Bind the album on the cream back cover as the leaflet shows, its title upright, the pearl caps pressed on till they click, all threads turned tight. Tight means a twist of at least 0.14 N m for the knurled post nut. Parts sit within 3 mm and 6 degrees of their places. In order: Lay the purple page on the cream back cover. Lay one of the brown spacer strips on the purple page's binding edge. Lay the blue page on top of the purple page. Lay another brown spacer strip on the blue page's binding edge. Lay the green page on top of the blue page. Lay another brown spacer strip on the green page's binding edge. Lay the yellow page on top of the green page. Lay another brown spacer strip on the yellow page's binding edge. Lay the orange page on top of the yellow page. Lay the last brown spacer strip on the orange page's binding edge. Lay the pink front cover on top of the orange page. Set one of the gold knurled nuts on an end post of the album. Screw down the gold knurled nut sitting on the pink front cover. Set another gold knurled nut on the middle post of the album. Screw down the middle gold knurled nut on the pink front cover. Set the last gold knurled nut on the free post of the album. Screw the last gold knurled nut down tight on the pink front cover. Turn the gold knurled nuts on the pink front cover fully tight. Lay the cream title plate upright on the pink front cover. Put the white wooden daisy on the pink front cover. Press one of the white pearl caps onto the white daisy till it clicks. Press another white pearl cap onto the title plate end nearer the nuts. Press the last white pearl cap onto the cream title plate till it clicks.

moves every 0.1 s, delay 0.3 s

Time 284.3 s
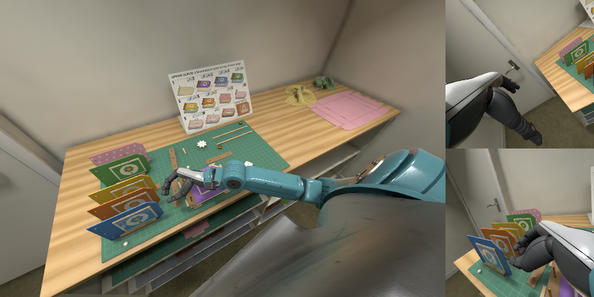C547 R461618306430551451438490578014t515532624i521561625m504561625e581604295 L375541226500600500560500420096t515512623i521394624m504394625e393539150 E463547

hold
hold
hold
hold
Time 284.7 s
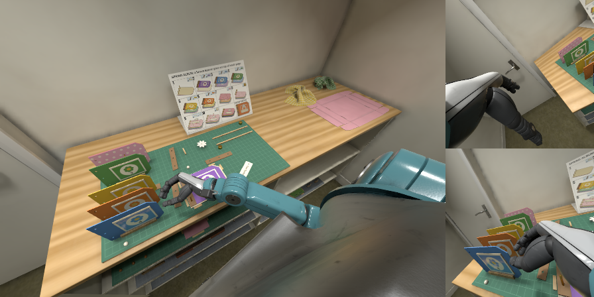C547 R460617303420542457453499588014t515532624i521561625m504561625e578611279 L375541226500600500560500420096t515512623i521394624m504394625e393539151 E463547

R495503497501500501500
R490507494
R488507493
R489506493
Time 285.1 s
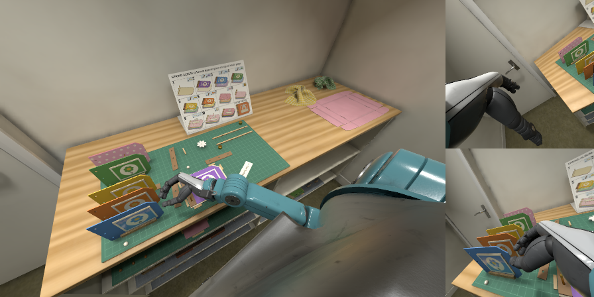C547 R460617302420542458453499588014t515532624i521561625m504561625e578611278 L375541226500600500560500420096t515512623i521394624m504394625e393539151 E463547

R490505494
R492504496
R495502498
hold
